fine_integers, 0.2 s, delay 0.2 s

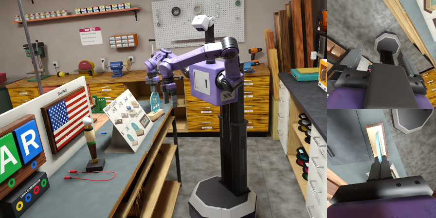R 375 -255 188, 0 0 -100, -61 79 0, 6. L 453 191 239, 0 0 -100, 0 -100 0, 94. Base. Camera 1063 1565 718, -36 -88 -32, -91 41 -10
37541,-25497,18817,10070,-29744,-11,553,45304,19111,23926,-31413,-9,3,9400,0,0,0

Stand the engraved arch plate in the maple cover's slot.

37761,-25631,18520,10013,-29771,-14,20,45288,19116,23939,-31416,-11,-3,9400,4,0,-3
